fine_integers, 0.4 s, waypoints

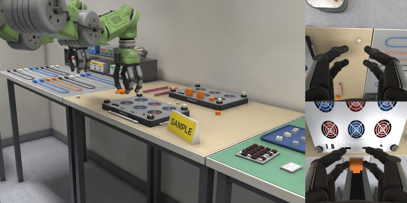R 449 1 108, 0 0 -100, 0 -100 0, 42, tips 18 -29 147, 18 29 147, -18 22 146, -18 -23 146. L 448 351 136, 1 0 -100, 0 100 0, 34, tips 18 25 147, 18 -25 146, -18 -25 147, -18 25 146. Base. Camera -280 -956 382, 64 72 -26, 75 -66 1
44873,88,10843,31384,35,65,4163,1844,-2883,14665,1842,2881,14678,-1842,2200,14634,-1842,-2252,14647,44780,35120,13591,67,31360,10,3393,1843,2505,14666,1842,-2488,14644,-1842,-2540,14655,-1842,2538,14641,0,0,0

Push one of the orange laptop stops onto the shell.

45234,49,10641,31389,31,-27,4130,1844,-2889,14663,1842,2864,14682,-1842,221,13927,-1842,-268,13943,45156,35077,13401,68,31416,17,3395,1869,2554,14646,1842,-2495,14638,-1842,-2526,14658,-1842,2576,14646,140,-21,-2
